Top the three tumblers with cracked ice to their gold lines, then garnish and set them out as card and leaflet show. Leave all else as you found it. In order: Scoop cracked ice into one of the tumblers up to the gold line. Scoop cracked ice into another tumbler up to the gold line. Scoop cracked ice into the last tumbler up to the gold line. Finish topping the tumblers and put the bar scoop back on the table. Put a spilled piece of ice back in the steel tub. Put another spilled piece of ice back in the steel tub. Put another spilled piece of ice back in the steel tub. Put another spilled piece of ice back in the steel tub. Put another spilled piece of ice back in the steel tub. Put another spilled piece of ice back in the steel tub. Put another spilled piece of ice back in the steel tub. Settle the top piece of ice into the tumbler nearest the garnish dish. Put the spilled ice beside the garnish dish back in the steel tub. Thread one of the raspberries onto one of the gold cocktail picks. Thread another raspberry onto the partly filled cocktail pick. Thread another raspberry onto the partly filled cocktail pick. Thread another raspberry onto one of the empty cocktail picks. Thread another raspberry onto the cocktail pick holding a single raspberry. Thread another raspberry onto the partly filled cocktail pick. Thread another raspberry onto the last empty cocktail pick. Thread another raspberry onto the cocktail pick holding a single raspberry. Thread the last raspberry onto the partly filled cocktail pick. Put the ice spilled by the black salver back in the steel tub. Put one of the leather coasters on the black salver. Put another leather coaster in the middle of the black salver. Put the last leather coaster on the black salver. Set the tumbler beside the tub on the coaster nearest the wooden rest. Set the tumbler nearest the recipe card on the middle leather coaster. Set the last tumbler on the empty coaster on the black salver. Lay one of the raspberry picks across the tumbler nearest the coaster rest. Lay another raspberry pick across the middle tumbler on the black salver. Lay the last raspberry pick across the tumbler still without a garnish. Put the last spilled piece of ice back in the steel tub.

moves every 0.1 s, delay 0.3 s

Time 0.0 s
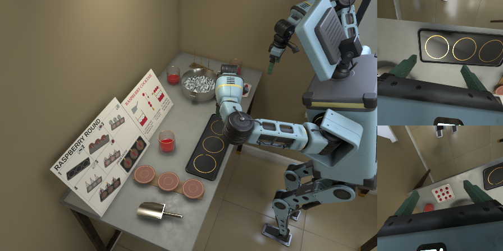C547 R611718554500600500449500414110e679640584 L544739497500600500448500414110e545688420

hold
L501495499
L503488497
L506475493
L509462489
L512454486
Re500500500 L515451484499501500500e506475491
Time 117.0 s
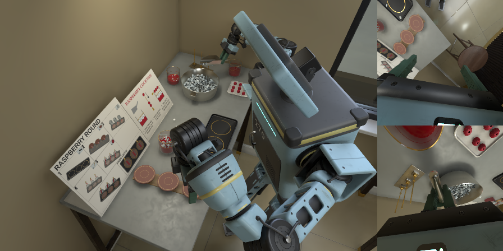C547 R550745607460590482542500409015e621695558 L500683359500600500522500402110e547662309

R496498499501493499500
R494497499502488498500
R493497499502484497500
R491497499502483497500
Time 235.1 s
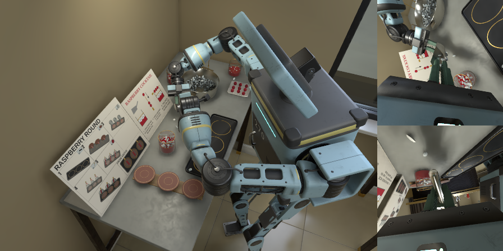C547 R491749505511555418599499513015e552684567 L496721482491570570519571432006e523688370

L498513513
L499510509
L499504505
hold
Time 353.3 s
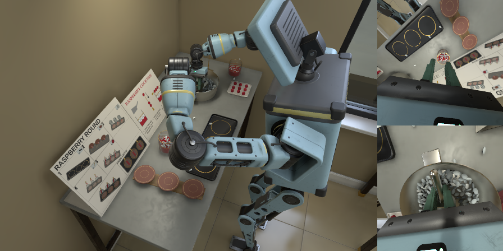C547 R514763563505597478407512534015e585686574 L492699450500600500406500465025e499663375

R500497500504500498500
R500492499505500498500
R500491497506500497500
R498488496508500497500
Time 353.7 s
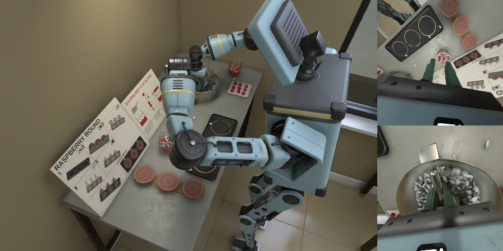C547 R514764565508599485407513535015e583685573 L492698450500600500406500465025e500662375

R498488495511500495500
R498489495514500494500
R498491494515500493500
R498489494517500493500
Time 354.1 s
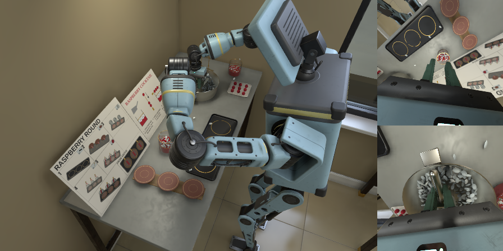C547 R514760563512599495408513536015e581681572 L492699450500600500406500465025e500662375

R497486494517500493500
R497484493516499493500
R500484495515498494500
R510485507511496496500
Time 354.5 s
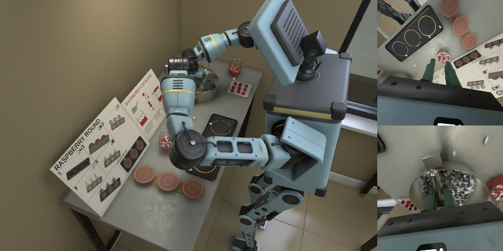C547 R513755561522596519409513539015e573676565 L492699450500600500406500465025e500662375

R520489522506493497500
R527496534502492499500e526487525
R530501538500491499500e532489528
R531502539499490499500e536494529
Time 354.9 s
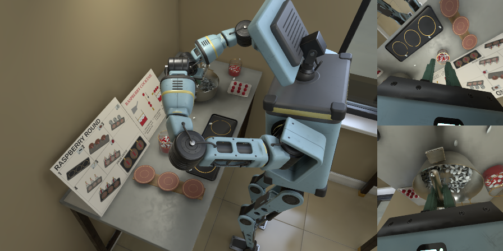C547 R515749562527589538408512537015e568671559 L491699449500600500406500465025e500662375

R530501536500491500500e540503529
R525499528500493500500e534505523
R518498519500495499500e523501513
R509499509e511499506
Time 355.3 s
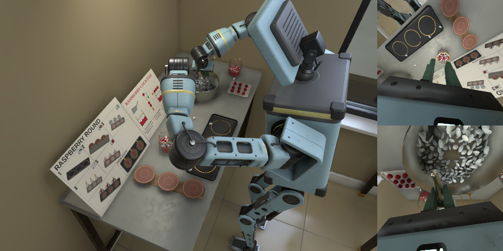C547 R528749579522588541404513523015e582667571 L492699450500600500406500465025e499663375

hold
R500501500
hold
hold
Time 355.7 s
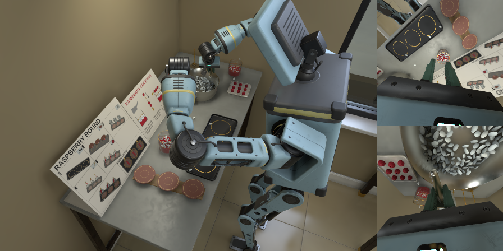C547 R535748586519588542402513517015e593668578 L492699450500600500406500465025e500662375

hold
hold
R507500499500499501500
R516501498499499501500
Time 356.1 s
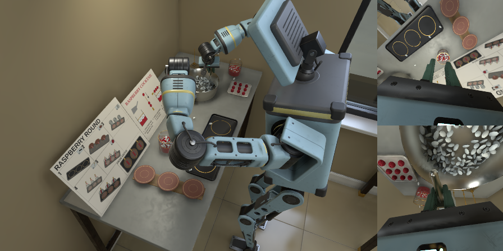C547 R535748586520588543402513517015e593668578 L492698450500600500406500465025e499663375

R528501498497500500500
R536502496496501500500
R539502496496500501500e540509515
R540502496496500500500
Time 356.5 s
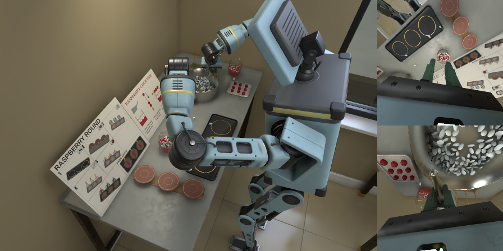C547 R539749585518589542402513516015e596668580 L492699450500600500406500465025e499663375

R541502496496500500500
R539502496496500500500
R534501496494500500500
R527500497492500501500
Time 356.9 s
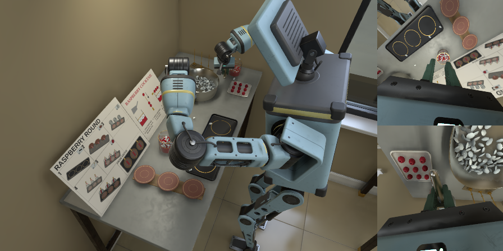C547 R557749583518592536402513516015e613671586 L492699450500600500406500465025e499663375

R515497499489501502500
R506495501487500502500
R501493503486500502500
R500492503486500502500
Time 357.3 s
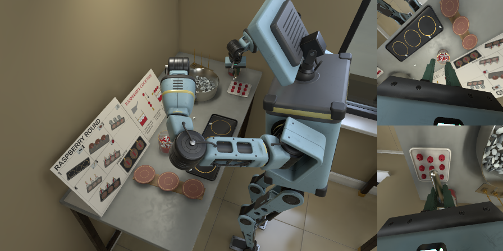C547 R571750582516595526402513514015e630674588 L492699450500600500406500465025e499663375

R500492503486500502500
R500492503487500502500
R500492503489500501500
R501493503490500501500
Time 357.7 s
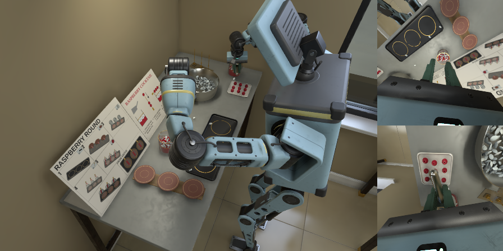C547 R571747583513599508402512512015e638675588 L492699450500600500406500465025e499663375

R501494504490500501500
R500494504491500501500
R500495503493500501500
R500495503494500501500
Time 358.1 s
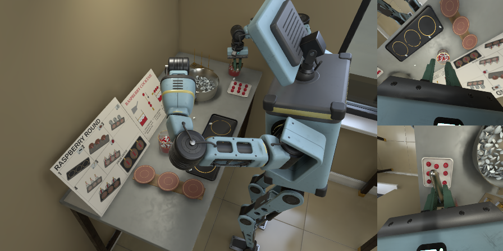C547 R572744585511599490401512510015e641676588 L492699450500600500406500465025e499663375

R500495504494500501500
R501496504495500501500
R501496503495500501500
R500496503495500501500
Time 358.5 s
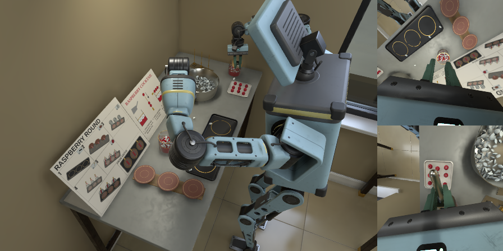C547 R572741587510597477401512508015e641676588 L492699450500600500406500465025e499663375

R500496503495500501500
R500496503494500501500
R501496503494500500500e497496500
R501496503495500500500
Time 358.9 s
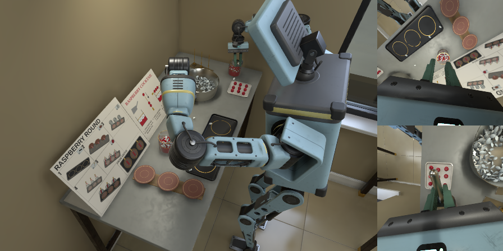C547 R572739588508595469401511507015e642676588 L492699450500600500406500465025e499663375

R500495504495500501500
R500496504494500501500
R500495505494500501500
R501495505494500501500
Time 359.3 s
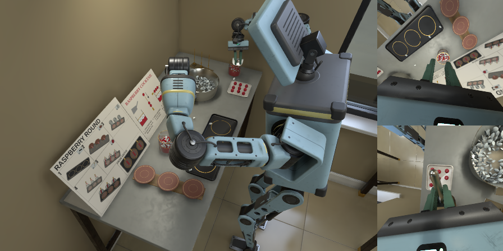C547 R572738589508592461401511506015e641675588 L492698450500600500406500465025e500662375

R501495505493500501500
R501495505493500501500
R500495505494500501500
R500496504495500501500
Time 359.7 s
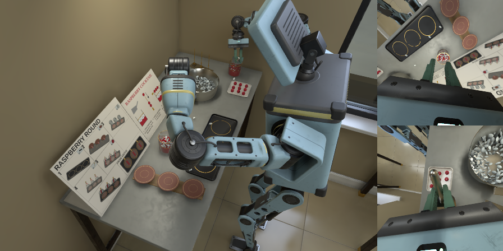C547 R572736592506587452401510505015e639676588 L492699450500600500406500465025e500662375

R500497503497500500500
hold
R500498500
R501498499501500500500
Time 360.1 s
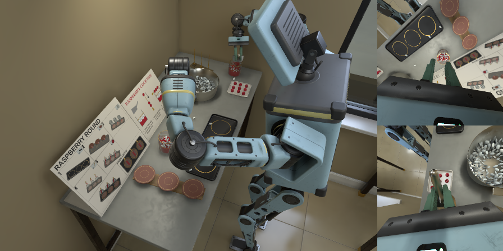C547 R573734593505583445400509505015e637676588 L492699450500600500406500465025e500662375

R500499496505500500500
R499500493511500499500
R499501490515500497500
R499502488518500497500
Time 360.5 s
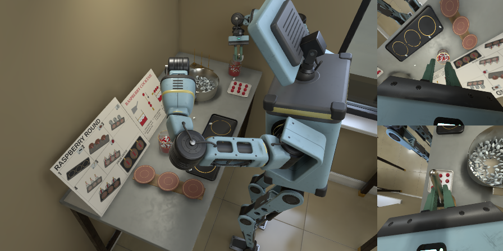C547 R573733593505584445401509505015e637676588 L492699450500600500406500465025e500662375

R499505488519500497500
R499508489518500497500
R499511490518500498500
R498511491518500498500
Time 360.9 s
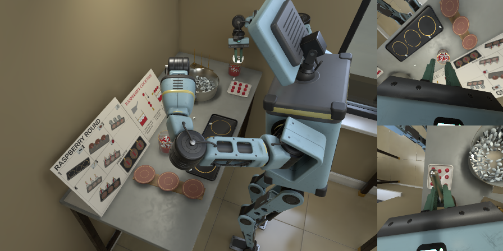C547 R572734589508594467401511507015e641675588 L492699450500600500406500465025e500662375

R497510491517498498500e492496501
R496508492514495498500e489493501
R493504493509489499500
R490500494504484500500
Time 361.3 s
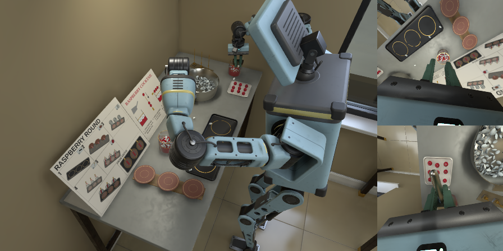C547 R571739584512599494401512510015e642675588 L492698450500600500406500465025e500662375

R489501495501483500500
R488500495501482500500
R488500495501481500500
R487500494501481500500
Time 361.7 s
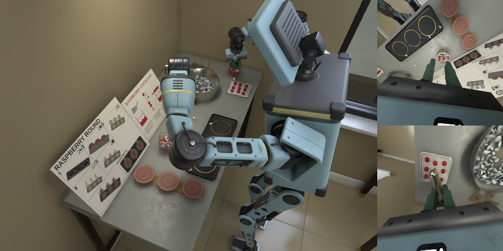C547 R568740581512599508401513493015e637672588 L492698450500600500406500465025e499663375

R487499494501481500500
R487499494501481500500
R488499495500482500500
R488499495500482501500
